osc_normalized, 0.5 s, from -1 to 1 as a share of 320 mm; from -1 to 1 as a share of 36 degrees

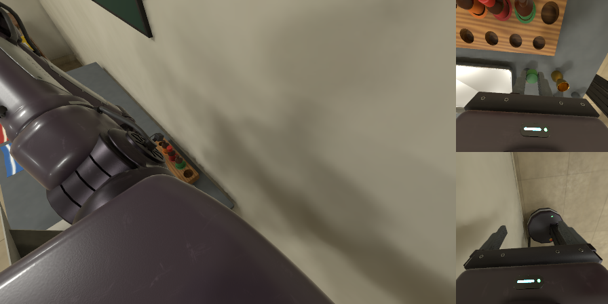R 155 -466 252, 0 0 -100, -100 0 0, 110. L 123 533 158, 0 -1 -100, 1 -100 1, 24. Base. Head 48 54. Camera 101 55 803, 40 43 -81, 74 -67 0

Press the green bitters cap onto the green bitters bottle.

[0.001, 0.000, 0.000, 0.000, 0.000, 0.000, -1.00, 0.281, 0.075, 0.009, 0.000, 0.000, 0.000, 1.00, 0.000, 0.000, 0.000, 0.000, 0.000]
